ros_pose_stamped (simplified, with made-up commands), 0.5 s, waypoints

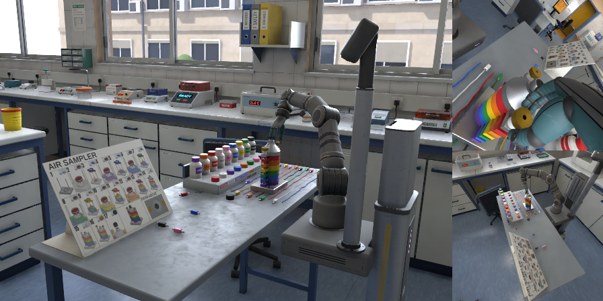R 388 -235 198, 0 0 -100, 17 99 0, 36, tips 13 15 105, 18 64 106, 3 64 105. Base. Camera -365 1462 606, 50 -83 -24, -86 -52 1
pose: {position: {x: 0.3878, y: -0.2349, z: 0.1976}, orientation: {x: -0.085, y: -0.996, z: -0.001, w: 0.002}}
gripper: {position: 0.0364}
thumb: {thumb_x: 0.0125, thumb_y: 0.0149, thumb_z: 0.1047}
index: {index_x: 0.0177, index_y: 0.0640, index_z: 0.1057}
middle: {middle_x: 0.0030, middle_y: 0.0639, middle_z: 0.1050}
base: {forward: 0.0000, left: 0.0000, turn_left: 0.000}

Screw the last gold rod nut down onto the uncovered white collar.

pose: {position: {x: 0.3878, y: -0.2350, z: 0.1978}, orientation: {x: -0.087, y: -0.996, z: -0.001, w: 0.002}}
gripper: {position: 0.0221}
thumb: {thumb_x: 0.0126, thumb_y: 0.0192, thumb_z: 0.1037}
index: {index_x: 0.0177, index_y: 0.0520, index_z: 0.1057}
middle: {middle_x: 0.0030, middle_y: 0.0549, middle_z: 0.1050}
base: {forward: -0.0001, left: -0.0001, turn_left: 0.000}
